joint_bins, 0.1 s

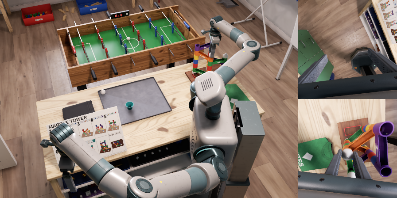R joints 81 141 -85 84 -83 90 -60, -78 -835 267, 0 0 -100, 7 -100 0, 35. L joints 131 36 -113 81 121 -98 40, 628 271 501, 0 0 -100, 0 -100 0, 128. Torso joints 736. Base. Camera 295 916 1610, 3 -70 -72, -100 -3 -2

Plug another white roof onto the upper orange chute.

128 128 127 128 128 127 128 0 128 128 128 128 128 128 128 255 128 128 128 128
